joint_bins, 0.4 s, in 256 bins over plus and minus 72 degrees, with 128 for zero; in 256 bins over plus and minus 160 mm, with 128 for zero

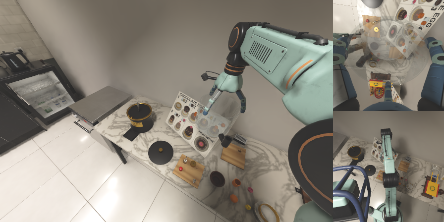R joints -29 25 56 -4 93 52, 488 249 431, -1 -1 -100, 92 -40 0, 142, tips 0 -92 140, 77 43 142, -78 44 141. Torso joints 269. Base. Camera 44 252 744, 63 38 -68, 52 -86 0

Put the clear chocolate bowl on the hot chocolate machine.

128 128 128 128 128 128 255 128 128 128 129 128 128 128 128 128 128 130 163 128
